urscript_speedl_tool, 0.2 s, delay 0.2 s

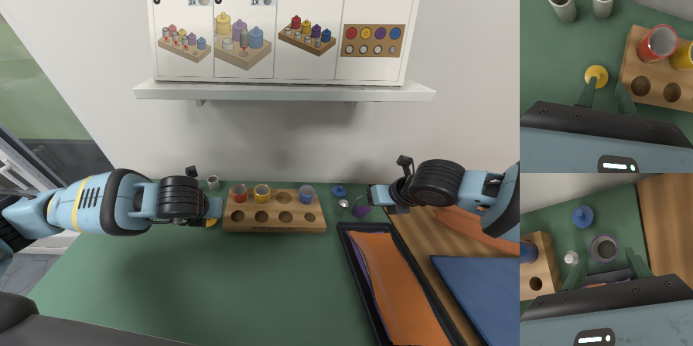R 344 424 333, 1 89 46, 100 0 -2, 66. L -147 435 304, 1 89 47, 100 0 -3, 35. Base. Head 8 42. Camera 506, 0 67 74, 100 0 0

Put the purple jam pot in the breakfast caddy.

speedl(in_tool([0.004, -0.002, 0.010, 0.00, 0.00, 0.00]), a=5) # right
rq_move(101) # right
speedl(in_tool([-0.010, -0.017, 0.014, 0.00, 0.00, 0.00]), a=5) # left
rq_move(182) # left
set_base([0.000, 0.000, 0.00])
set_head([0.00, 0.00])
